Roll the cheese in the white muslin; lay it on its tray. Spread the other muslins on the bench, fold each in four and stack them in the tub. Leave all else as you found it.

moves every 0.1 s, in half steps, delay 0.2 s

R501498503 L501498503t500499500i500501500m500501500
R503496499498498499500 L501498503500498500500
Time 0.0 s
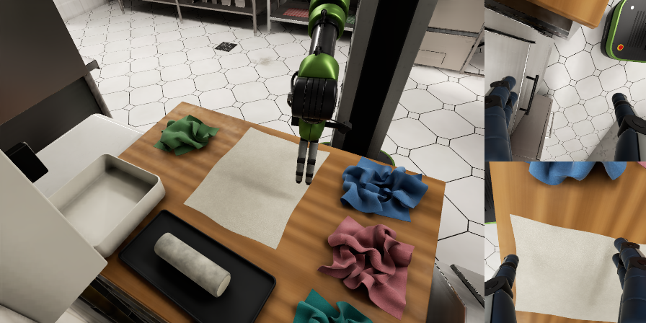C546 R532634380500600500474500403126t500425646i512574647m488574647e549547441 L639634351500600500526500597126t500575645i512426647m488426647e656547413

R507494493495492497500t500501500i500499500m500499500 L502498501497496501500
R514490485489486495500t500503501i500498501m500498501 L504500498494490501500t500497501i500502501m500502501
R521488475484478492500t500506503i500495502m500495502 L507502497489486502500t500493503i500505502m500505502
R526484467480470490500t500502500i500499500m500499500 L508504495488482504500t500498501i500502501m500502501
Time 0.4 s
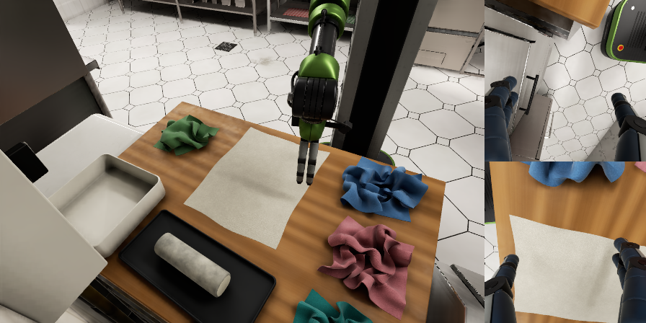C546 R533633379501600499476499403126t500426646i512573647m488573647e549547441 L639634351500600500525500597126t500574646i512427647m488427647e656547413

R529482462478466490500t500504501i500497501m500497501 L508504495486478503500t500493502i500506502m500506502
R531480458476462489500t500498499i500501499m500501499 L507504493486476503500t500501499i500498499m500498499
R533480459476460489500t500505501i500496501m500496501 L509504494486476503500t500493502i500506502m500506502
R535478461478458490500t500499499i500501499m500501499 L509502494485476505500t500502498i500500498m500500498
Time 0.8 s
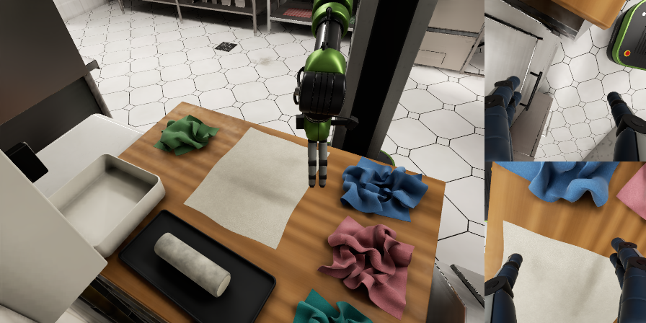C546 R537631373507599489491490401123t500430647i512570648m488570648e551549442 L640635349499600493515507599119t500568648i512432648m488432648e658551416

R537478464478458490500t500505501i500497501m500497501 L509502497485474505500t500501498i500501498m500501498
R537476469478458493500t500498499i500501499m500501499 L508500498487474506500t500502498i500499498m500499498
R537476472479458491500t500505501i500496501m500496501 L509498501487474506500t500499499
R538474474481458493500t500497499i500502499m500502499 L509496501487474506500t500492502i500506502m500506502
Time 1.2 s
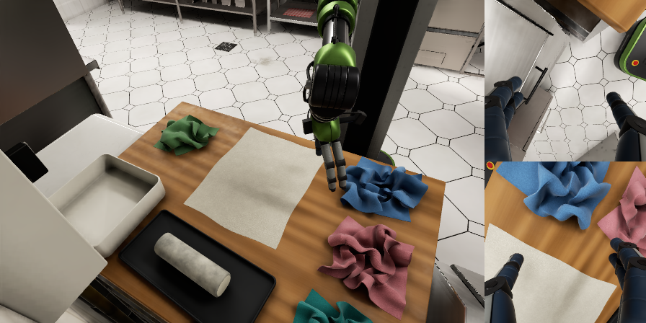C546 R543628366516597480512478403119t500433647i512568648m488568648e553550443 L641635348498599486501515599118t500568646i512433647m488433647e660555420

R538474477481458493500t500504501i500497501m500497501 L511494502487474506500t500498500i500504500m500504500
R537472479480456494500t500498498i500500499m500500499 L511492502488476507500t500498499
R536472478480456494500t500504501i500497501m500497501 L511490502488476507500i500502499m500502499
R536470478479456496500t500498498i500500498m500500498 L511490505490476508500t500498499i500503499m500503499
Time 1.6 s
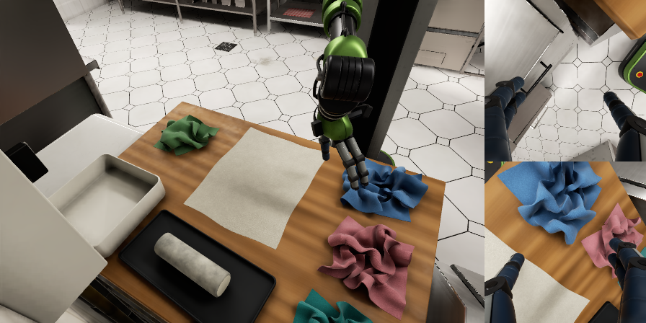C546 R549625362525593475532467411116t500434647i512567648m488567648e555551444 L643635348498598479487521597110t500564647i512437648m488437648e662559425

R535470479481456497500t500504500i500498500m500498500 L510490506490474508500t500496501i500503501m500503501
R532470483481456500500t500510501i500493501m500493501 L509490508491474506500t500487501i500510501m500510501
R533472486482456503500t500501500i500499500m500499500 L507488507491474506500t500497500i500502500m500502500
R532472487483456504500t500502500i500497500m500497500 L508486510491474506500t500492500i500507500m500507500
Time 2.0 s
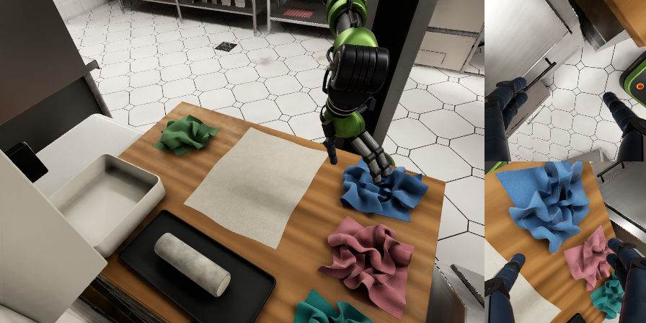C546 R555620358534590472551457425112t500436647i512565647m488565647e557553446 L644634348498596473473525593103t500561646i512440647m488440647e665562430

R534472488485456505500t500495498i500504498m500504498 L508484510492476509500t500502499i500498499m500498499
R531472492486456503500t500499499i500502499m500502499 L507484514492476509500t500496500i500502500m500502500
R532472494486454503500t500498499 L507482514492476509500t500501499i500499499m500499499
R531472496486454503500t500501500i500499500m500499500 L509482515492474509500t500496500i500503500m500503500
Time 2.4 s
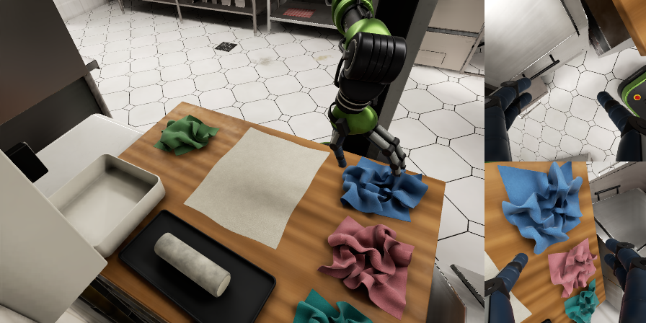C546 R560616356539588473568453444109t500437646i512563647m488563647e559554447 L645632349498595468460528587092t500554646i512445647m488445647e666565436

R529472499486454503500t500500499i500500499m500500499 L511480516492474509500t500500499
R526472500485456505500t500501500i500499500m500499500 L510478518494476510500t500497500
R525472502485456505500t500506501i500496501m500496501 L510478518494476510500t500492500i500506500m500506500
R524474503484456506500t500502500i500498500m500498500 L507476519495476511500t500498500i500501500m500501500
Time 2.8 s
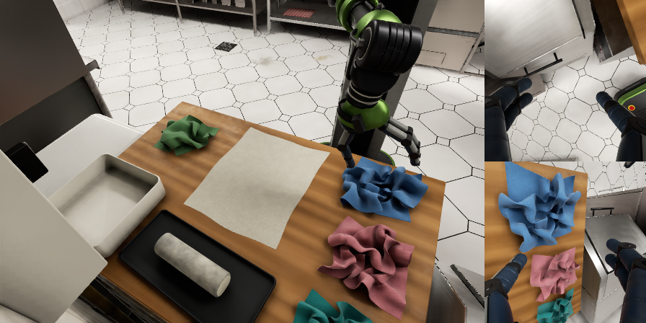C546 R565612355544587477580451466109t500437645i512563647m488563647e561555448 L647629351498593464447530579088t500552645i512447647m488447647e668568442

R522474502486454507500t500505501i500496501m500496501 L509476520495476511500t500493500i500505500m500505500
R521476504486454510500t500499500i500500499m500500499 L508474522495476511500t500501500i500502500m500502500
R519476503488456511500t500498499 L507472523495476511500t500500499i500500499m500500499
R518476505489456514500t500500499i500500499m500500499 L505470525497476512500t500500499i500500499m500500499
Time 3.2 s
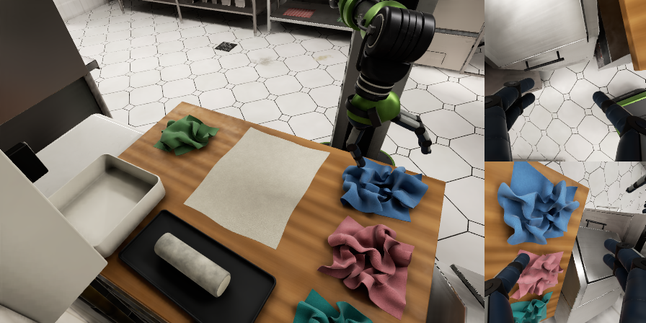C546 R568608355546587481587452490101t500442646i512560647m488560647e563557450 L648626353498592461435528571078t500546646i512451647m488451647e670570448

R517476506489456514500t500506500i500496501m500496501 L504470527496478514500t500499500
R516474508489456514500t500502501i500497501m500497501 L506470528496478514500t500497500i500502500m500502500
R512474508489456514500t500499500i500498500m500498500 L505468529496478514500t500493500i500505500m500505500
R509476508488456516500 L505466529497478512500t500498500i500502500m500502500
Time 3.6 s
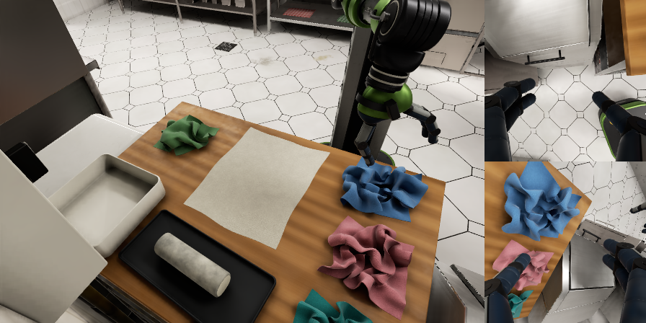C546 R571604355544589487590458515098t500444646i512559647m488559647e565558451 L649621357497591459425525561077t500546645i512452646m488452646e671572454

R507476507488458516500i500501499m500501499 L504466531497478512500t500493500i500506500m500506500
R506476509488458519500t500502500i500499500m500499500 L504464531499478513500t500500501
R505474508489458521500t500506501i500496501m500496501 L503464533497478515500t500496500
R505476508489458521500t500502500i500498500m500498500 L501462532497478515500t500493499i500506500m500506500
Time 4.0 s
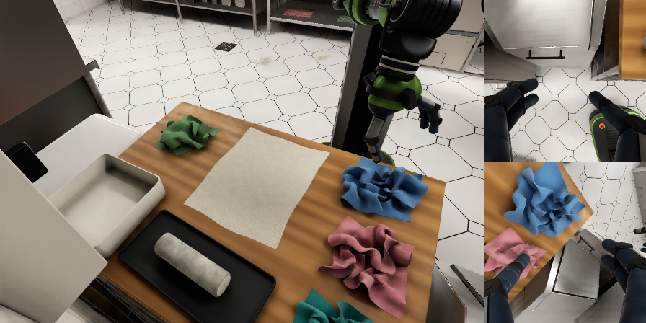C546 R573601356539592491586467538099t500441646i512558646m488558646e566559453 L650616361496590457417521551066t500540645i512457646m488457646e672573461

R505476508490460522500t500504500i500495500m500495500 L501462536499480516500t500498500i500501500m500501500
R503474507490460522500t500500499i500499500m500499500 L501460536499480516500t500495500i500505500m500505500
R502472504490460522500 L500460538499480516500t500501500i500501500m500501500
R502472504491460525500 L497458538499480516500t500499500i500502500m500502500
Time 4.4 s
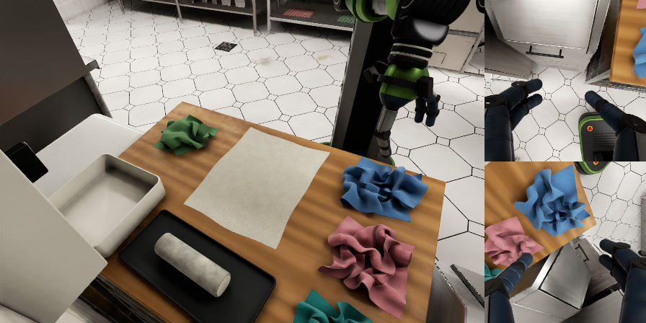C546 R573597357530595493579480558091t500446646i512554647m488554647e568560456 L650610366493589455410514541058t500536645i512461646m488461646e673574468

R502470504491460525500 L498456539499480516500
R500470504491460525500t500503500i500499500m500499500 L497454541501482517500t500499500
R495468504490462527500t500507500i500496500m500496500 L497452541501482517500t500494499i500505500m500505500
R495466504489464528500t500503501i500499500m500499500 L496452543500482519500t500498500
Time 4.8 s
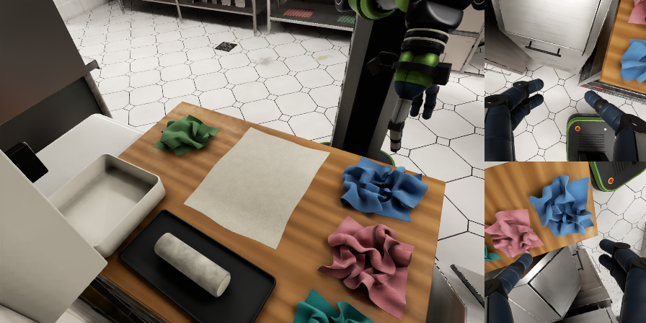C546 R574593358518598494566493575092t500445645i512554647m488554647e569561457 L650604371490588454405506531055t500535645i512463646m488463646e673574475

R493464503489464528500t500499500 L494450543500482519500t500494500i500505500m500505500
R493466503489466528500i500499500m500499500 L494452543501484517500t500500501
R492468505491468530500t500499500i500500499m500500499 L495454542501486517500t500496500i500504500m500504500
R493472503493474526500t500503500i500499500m500499500 L493460536500488514500t500492498i500506499m500506499
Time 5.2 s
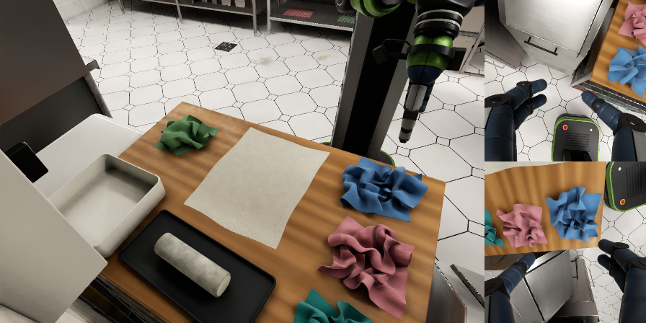C546 R573588358505599490549506587087t500448646i512553647m488553647e570562459 L649596378486587453402496521046t500530645i512468646m488468646e673574482

R494476501493478522500t500507500i500496500m500496500 L495468530501490513500t500501500i500501500m500501500
R496482502496486514500t500499500i500499500m500499500 L496478521
Rt500497500
L498494506
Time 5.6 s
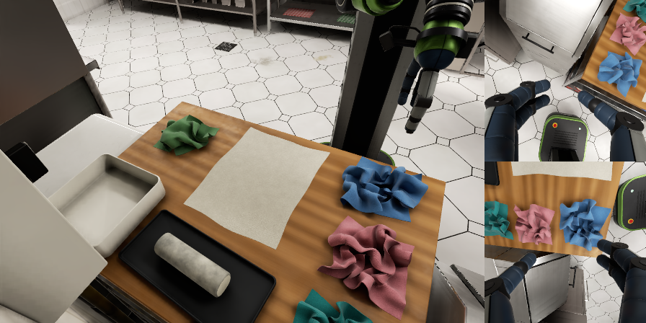C546 R571584358493599486535516592081t500452646i512550647m488550647e571563461 L648590383483586453402488515039t500528645i512471646m488471646e672574488

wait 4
R500498504 L500498504
hold
R500498504 L500498504
hold
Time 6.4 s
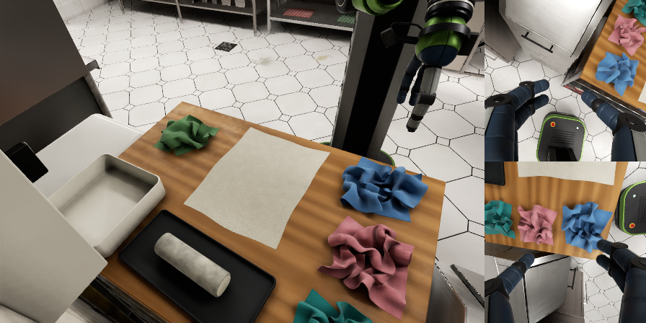C546 R571583358491599485533517593085t500448646i512551647m488551647e572564462 L648589384482586453402487514044t500531645i512470646m488470646e672574489

hold
B500500498
B500500488
B500500471
B500500453
B500500441
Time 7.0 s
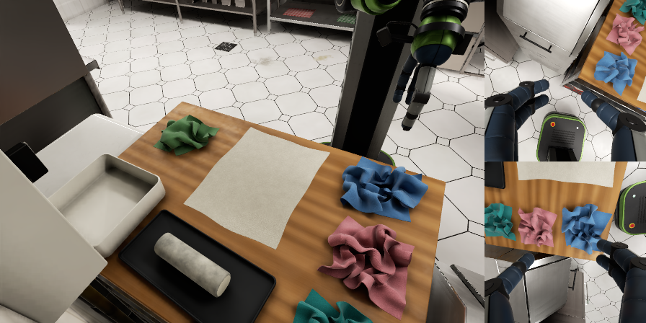C546 R568583359491598485535517592085t500448646i512551647m488551647e571564463 L645589383481586453402487516044t500531645i512470646m488470646e672574488

B500500437
B500500441
B500500453
B500500472
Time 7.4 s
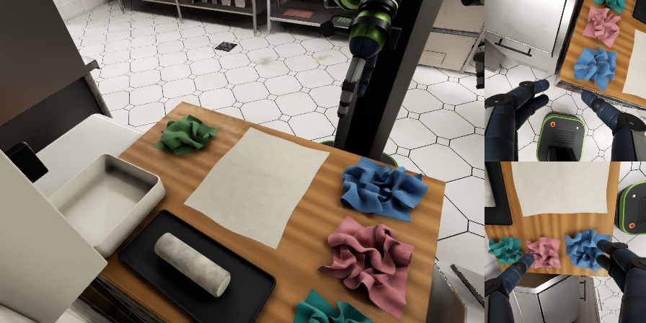C546 R543583371489599487549517585085t500448646i512551647m488551647e564564471 L624589382474586457406487532044t500531645i512470646m488470646e668574481

L503498502 B502498490
B508493499
B517484501
B528475501
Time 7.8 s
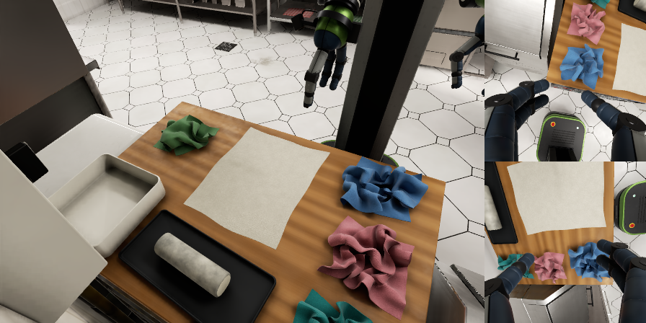C546 R534583377488598488555517582085t500448646i512551647m488551647e561564477 L614589382471586459409487539044t500531645i512470646m488470646e665574477

B537467501
B543462500
B547458500
B549456501
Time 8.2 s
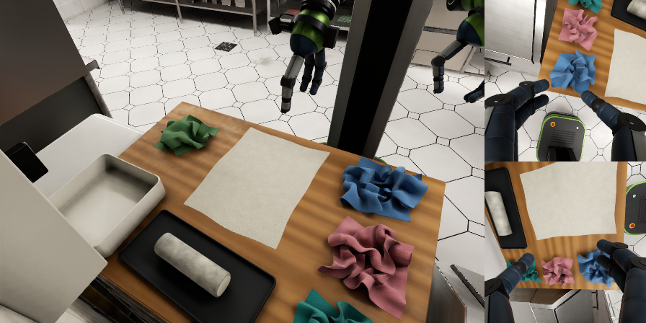C546 R519582372487598488555517582086t500448646i512551647m488551647e548564473 L600589377470586459409487539044t500531645i512470646m488470646e652574473

B549456501
B547458501
B542462500
B535468500
